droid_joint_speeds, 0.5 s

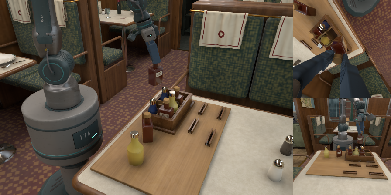R joints -39 -5 125 3 44 -9, 350 273 252, 20 20 -96, -73 69 0, 24. Torso joints 49. Base. Camera 901 -526 619, -52 69 -50, 80 60 -1

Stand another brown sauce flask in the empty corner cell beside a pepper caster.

[-0.09, 0.34, -0.21, 0.15, -0.11, -0.47, 0.82, 0.000, 0.000, 0.000, 0.000]
